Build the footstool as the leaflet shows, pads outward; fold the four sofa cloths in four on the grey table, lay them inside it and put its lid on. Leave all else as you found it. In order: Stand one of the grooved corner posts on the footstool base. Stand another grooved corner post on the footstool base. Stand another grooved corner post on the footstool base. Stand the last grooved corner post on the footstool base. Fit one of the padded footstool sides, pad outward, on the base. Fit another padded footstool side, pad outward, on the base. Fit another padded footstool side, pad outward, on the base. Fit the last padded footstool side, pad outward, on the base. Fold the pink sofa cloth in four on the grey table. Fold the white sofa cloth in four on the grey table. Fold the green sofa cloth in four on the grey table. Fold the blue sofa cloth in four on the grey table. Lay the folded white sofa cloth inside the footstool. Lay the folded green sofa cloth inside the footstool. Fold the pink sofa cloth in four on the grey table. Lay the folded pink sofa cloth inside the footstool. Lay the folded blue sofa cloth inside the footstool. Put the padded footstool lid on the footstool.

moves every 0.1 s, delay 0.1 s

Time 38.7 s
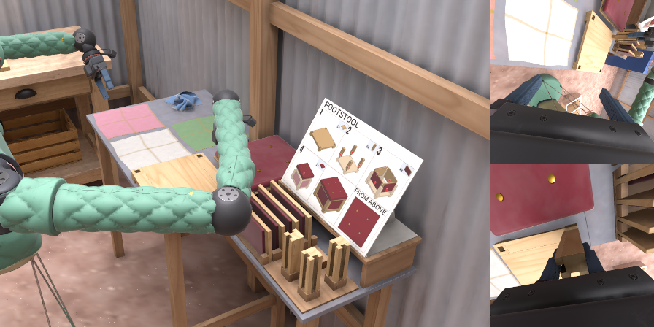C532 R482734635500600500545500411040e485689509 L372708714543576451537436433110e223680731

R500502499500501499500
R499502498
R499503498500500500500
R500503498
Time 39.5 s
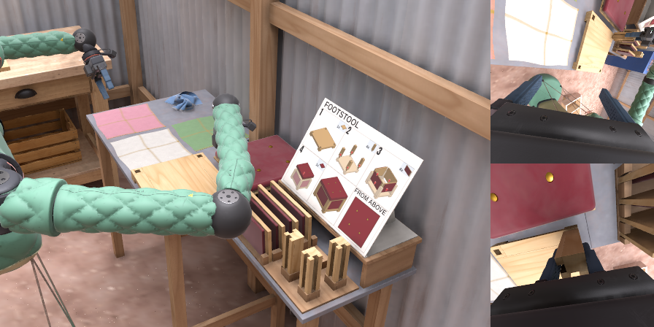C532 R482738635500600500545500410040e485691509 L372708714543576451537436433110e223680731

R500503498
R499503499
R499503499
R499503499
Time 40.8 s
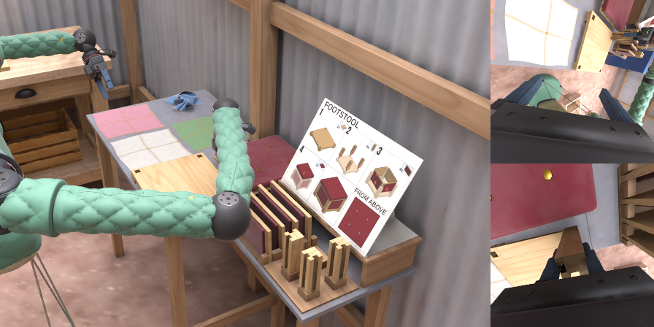C532 R482741635500600500545500410040e485692509 L372708714543576451537436433110e223680731

R500510498
R500512499
R500513499
R499514498
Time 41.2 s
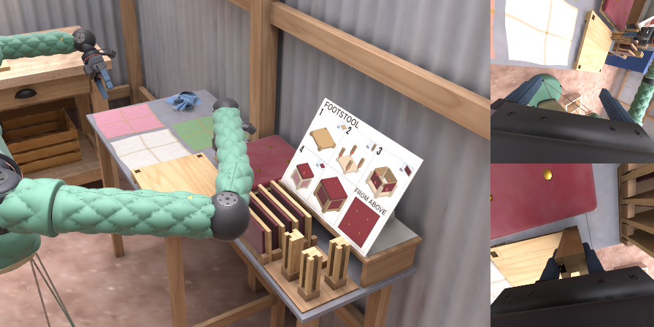C532 R482741635500600500545500410040e485693509 L371708714543576451537436433110e223680732

hold
hold
R499514498
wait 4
R500505498
R499510498
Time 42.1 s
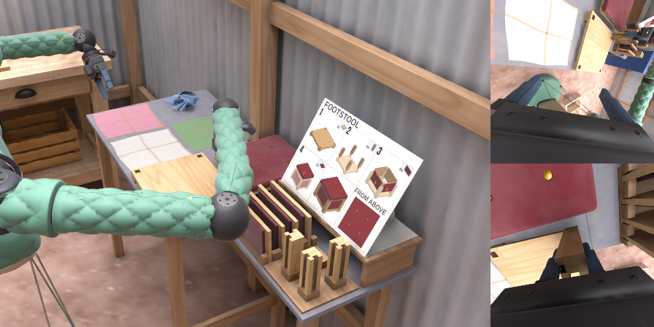C532 R482741635500600500545500410040e485693509 L372708714543576451537436433110e223680732

hold
R499509498
hold
hold
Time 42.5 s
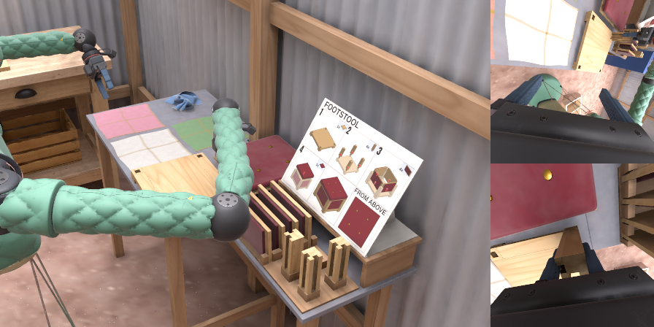C532 R482741635500600500545500410040e485693509 L372708714543576451537436433110e223680732

R499506498
R499504498
R499501498
R499499498
hold
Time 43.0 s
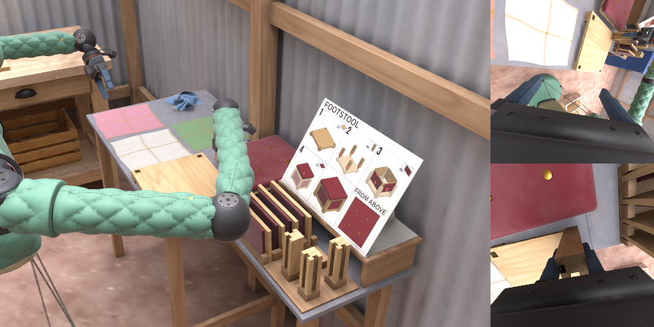C532 R482741635500600500545500410040e485693509 L372708714543576451537436433110e223680732

R499498498
hold
hold
R499497498
R499496498
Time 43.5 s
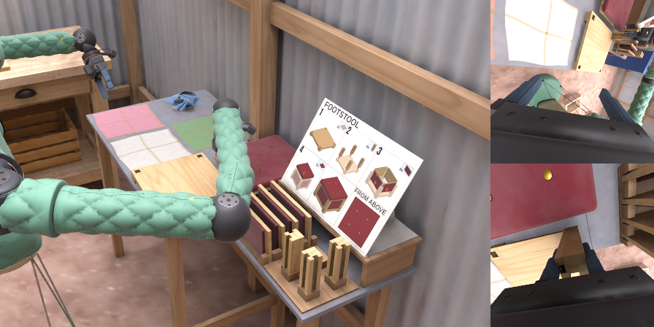C532 R482741635500600500545500410040e485693508 L372708714543576451537436433110e223680731

hold
hold
R500498499
hold
hold
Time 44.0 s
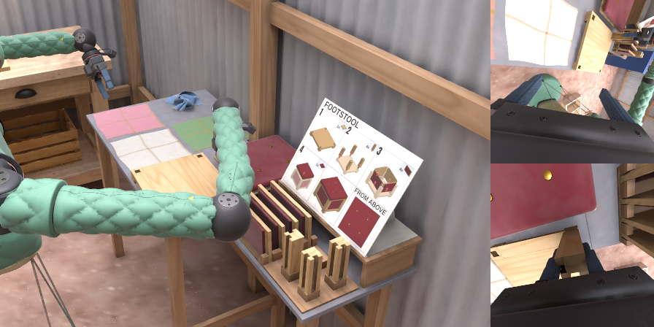C532 R482740635500600500545500410040e485693509 L372708714543576451537436433110e223680731

hold
R499496499
R499492499
R499488499
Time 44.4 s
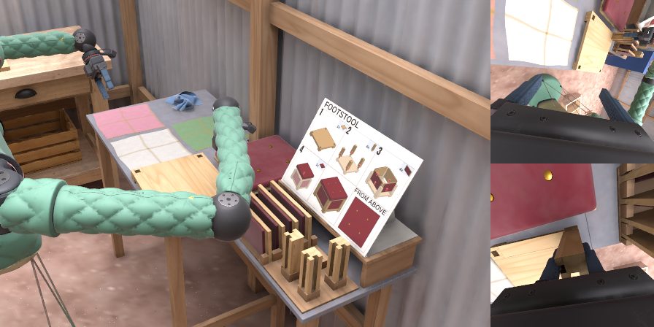C532 R482739635500600500544500410040e485692509 L372708714543576451537436433110e223680731

R499486498
R500487498
R500490498
R499493499
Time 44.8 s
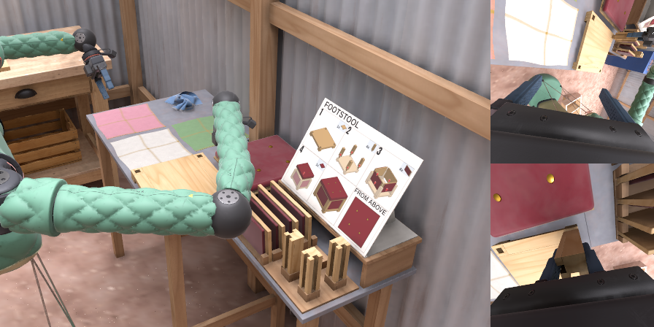C532 R482734635500600500545500410040e485690509 L372708714543576451537436433110e223680731

hold
R500498499
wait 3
R499499499
R499501499
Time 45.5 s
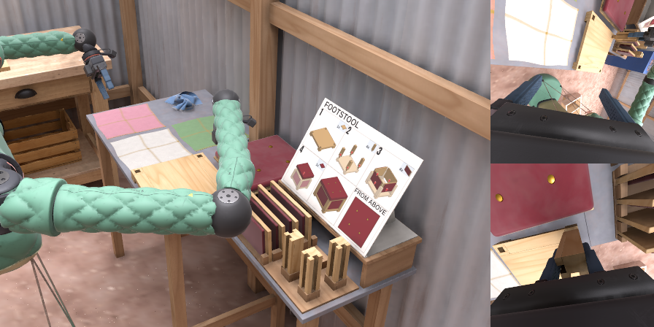C532 R482734635500600500544500410040e485690509 L372708714543576451537436433110e223680731

R500502499
R500503498
R500504498
R499504499
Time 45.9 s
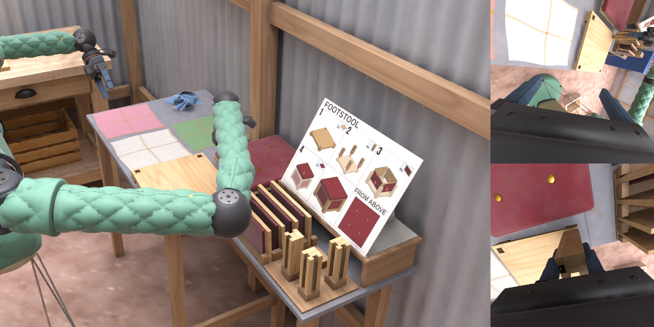C532 R482735635500600500544500410040e485691509 L372708714543576451537436433110e223680731

R499504499
R499504499
R500504498e500501503
R500504498
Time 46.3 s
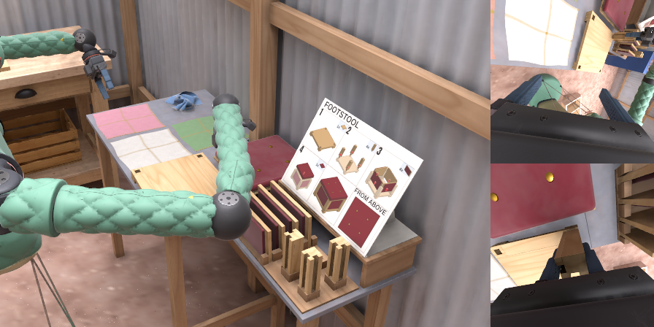C532 R482738635500600500544500410040e485692509 L372708714543576451537436433110e223680731

R499504498
R499504499500499500500
R499504499
R500503499
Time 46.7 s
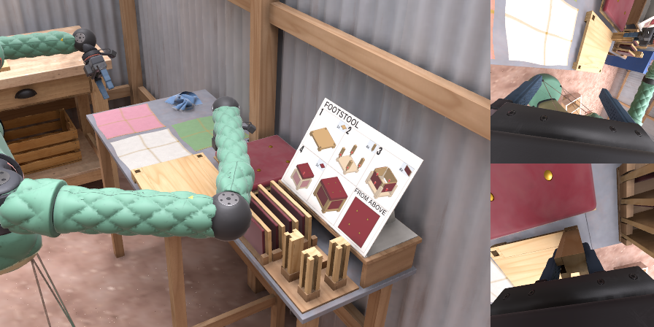C532 R482740635500600500545500411040e485693509 L372708714543576451537436433110e223680731

R500501499
hold
hold
R499501498
R499504498
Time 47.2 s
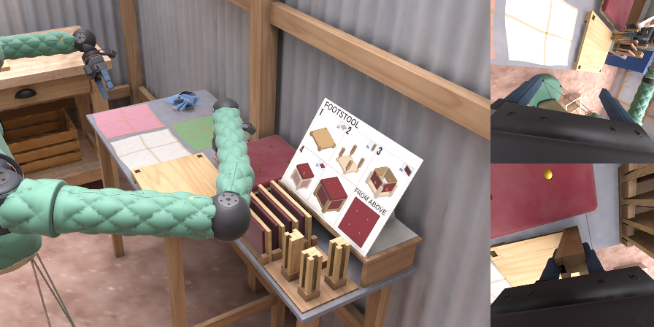C532 R482741635500600500545500411040e485693509 L372708714543576451537436433110e223680731

R500507499
R500510499
R500513499
R500516498
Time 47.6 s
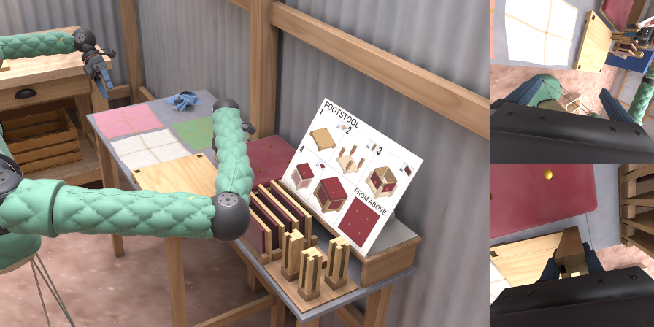C532 R482741635501600500545500411040e485693509 L371708714543576451537436433110e223680732

R500518498
R500519499
R499518499500500501490
R499519499500500501490
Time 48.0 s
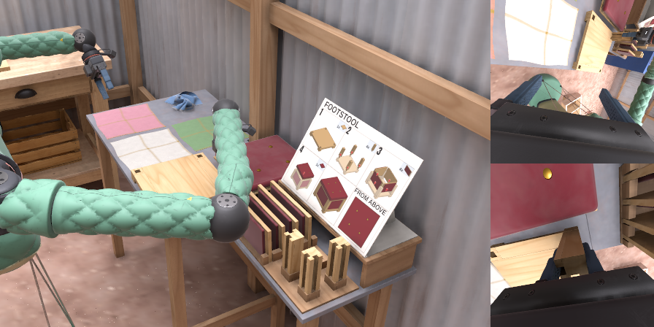C532 R482742635500600500545500411039e485694509 L372708714543576451537436433110e223680732

R499520499500500501490
hold
R499521499
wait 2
R499520499
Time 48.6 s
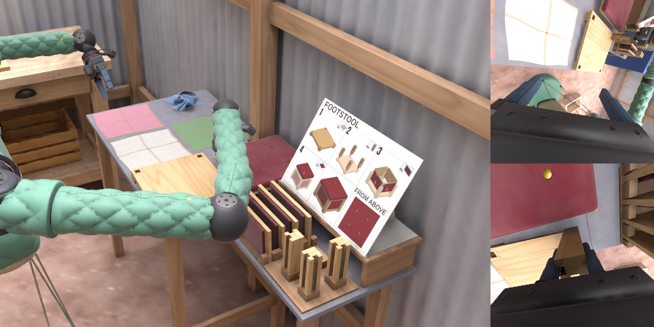C532 R482742635500600500545500411040e485694509 L372708714543576451537436433110e224680732

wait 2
R500506499
R499511499
R499510499
R498507498
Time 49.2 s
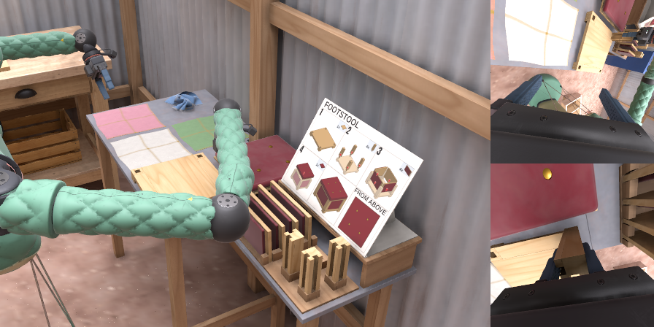C532 R483742635500600499545499411040e485694509 L372708714543576451537436433110e223680732

R499504498
R499501499
R499500499
hold
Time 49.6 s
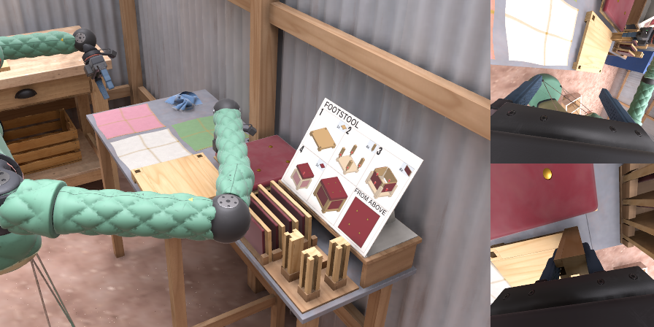C532 R483742635499600499545500411040e485694509 L372708714543576451537436433110e223680732

hold
R498499498
hold
hold
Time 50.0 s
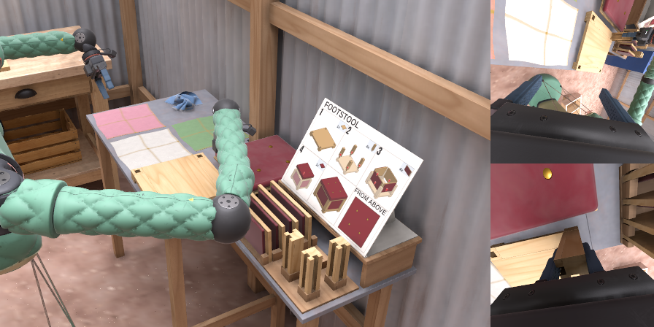C532 R482742635500600500545500411040e485694509 L372708714543576451537436433110e223680731

hold
R499498499
R499497499
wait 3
R499497498
hold
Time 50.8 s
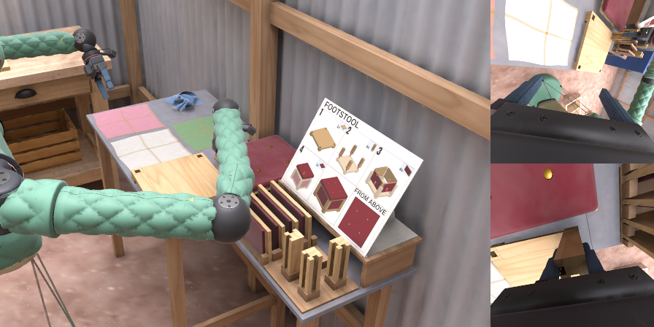C532 R482741635500600500545500411040e485694509 L372708714543576451537436433110e223680731

R499497498
hold
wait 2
R500499499
R500500499
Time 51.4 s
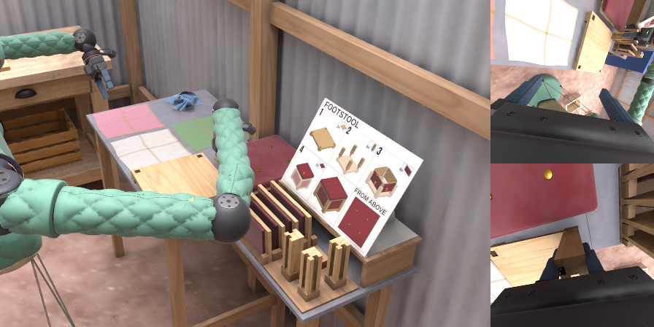C532 R482741635500600500545500411040e485694509 L372708714543576451537436433110e223680731

R499502499
R499502498
R499502498
R499502498
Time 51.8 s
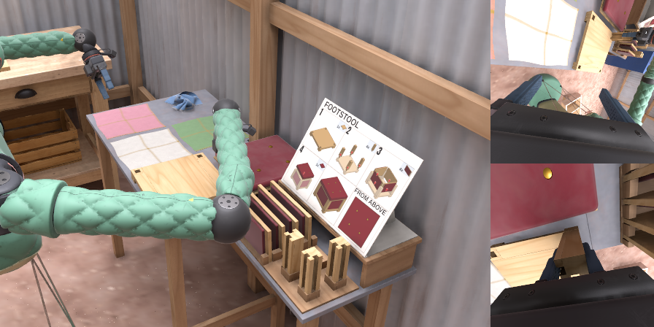C532 R482742635500600500545500411040e485694509 L372708714543576451537436433110e223680731

R499503499
hold
hold
R500499499500500500500
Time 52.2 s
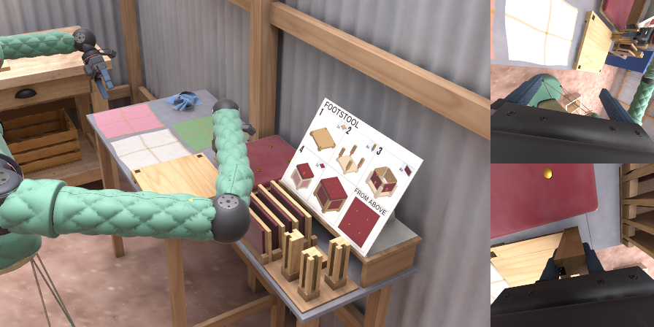C532 R482742635500600500545500411040e485694509 L372708714543576451537436433110e223680731

hold
hold
hold
R499498498
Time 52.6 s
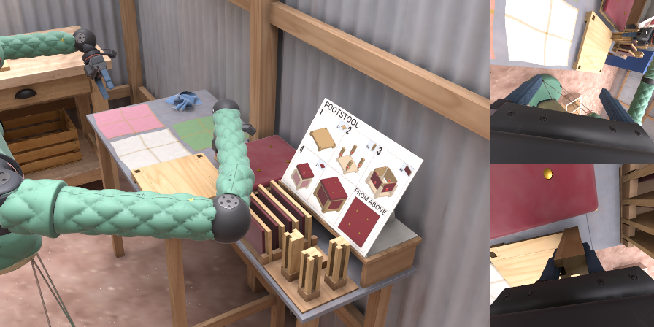C532 R482742635500600500545500411040e485694509 L372708714543576451537436433110e223680731

hold
R500498499
hold
hold
